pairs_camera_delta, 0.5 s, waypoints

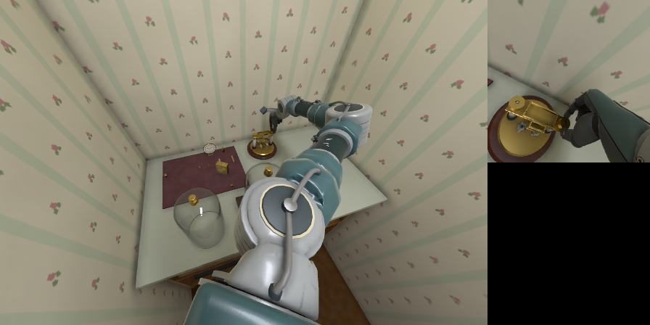R 160 -186 899, 1 67 74, -14 -73 67, 9, tips 12 29 125, 18 61 125, 7 44 69, -10 42 62, -22 41 56. Base. Head -73 49. Camera 698, 0 -66 -75

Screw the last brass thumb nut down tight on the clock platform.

position x=-1 y=+1 z=+0 rotation rx=+0.5 ry=-0.1 rz=+0.1 grip=+8 thumb thumb_x=+0 thumb_y=-4 thumb_z=-1 index index_x=+1 index_y=+6 index_z=+0 middle middle_x=+0 middle_y=+0 middle_z=-1 ring ring_x=+0 ring_y=+0 ring_z=+0 little little_x=+0 little_y=+0 little_z=+0 | base forward=+0 left=+0 turn_left=+0.0 | head pan=+0.4 tilt=-0.1
